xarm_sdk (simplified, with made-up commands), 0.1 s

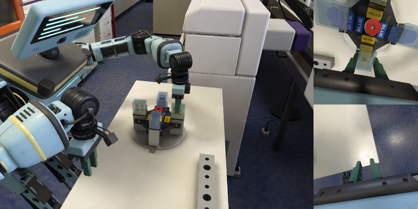R 381 -315 193, 0 0 -100, -6 -100 0, 25. L 578 137 144, 1 1 -100, -1 100 1, 43. Base. Camera 657 -808 727, -15 84 -52, 98 19 1
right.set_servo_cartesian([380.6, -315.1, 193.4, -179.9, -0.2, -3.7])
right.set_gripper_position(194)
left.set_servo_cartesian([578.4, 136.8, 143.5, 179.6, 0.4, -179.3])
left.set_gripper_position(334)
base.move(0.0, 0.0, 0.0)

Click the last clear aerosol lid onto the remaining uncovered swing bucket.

right.set_servo_cartesian([381.6, -314.9, 193.7, -179.9, -0.2, -3.7])
left.set_servo_cartesian([579.1, 135.6, 148.5, 179.8, 0.0, -179.3])
left.set_gripper_position(256)
base.move(0.1, 0.2, 0.0)
